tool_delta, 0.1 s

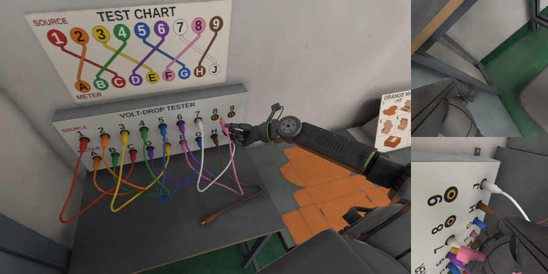R 72 467 478, -97 -16 20, -10 96 27, 13, tips 12 26 104, 20 51 106, 5 52 105, -9 36 47, -18 35 42. L -233 781 -111, 9 94 -33, 37 -34 -86, 81, tips 13 10 103, 18 -89 104, 3 -90 105, -11 -90 102, -24 -88 86. Base. Head -26 47. Camera 1574, 0 73 68, 100 0 0

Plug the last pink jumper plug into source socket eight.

R498513501488510532487t503524490i498487495m500489495r500499501l501499501 L500500500500500500500t500500500 B500500500
